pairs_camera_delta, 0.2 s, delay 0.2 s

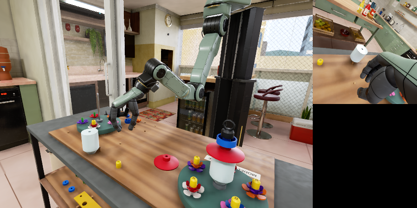R -128 92 633, -2 96 27, -99 1 -11, 25, tips 19 34 148, 30 79 150, 8 79 150, -13 49 80. Base. Camera 345, 3 -96 -26

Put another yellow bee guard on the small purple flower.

position x=+5 y=+32 z=-93 rotation rx=-0.2 ry=-1.4 rz=-0.3 grip=+1 thumb thumb_x=+0 thumb_y=+0 thumb_z=+0 index index_x=+0 index_y=+0 index_z=+0 middle middle_x=+0 middle_y=+0 middle_z=+0 ring ring_x=-1 ring_y=+0 ring_z=+0 | base forward=+0 left=+0 turn_left=+0.0
